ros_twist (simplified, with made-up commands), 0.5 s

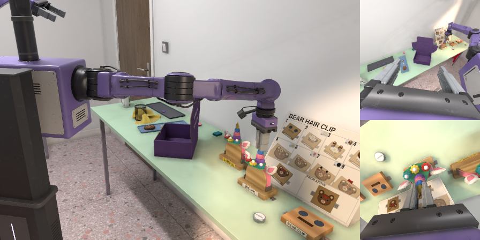R 182 -808 184, 0 0 -100, 88 47 0, 14. L 438 111 638, 17 -87 -47, -98 -12 -15, 94. Base. Camera -854 -680 647, 93 16 -34, 17 -98 0

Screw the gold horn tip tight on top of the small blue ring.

right_twist: {linear: {x: 0.000, y: 0.002, z: 0.034}, angular: {x: 0.00, y: 0.00, z: 0.00}}
right_gripper: {position: 0.030}
left_twist: {linear: {x: 0.000, y: 0.000, z: 0.000}, angular: {x: 0.00, y: 0.00, z: 0.00}}
left_gripper: {position: 0.094}
cmd_vel: {linear: {x: 0.000, y: 0.000}, angular: {z: 0.000}}
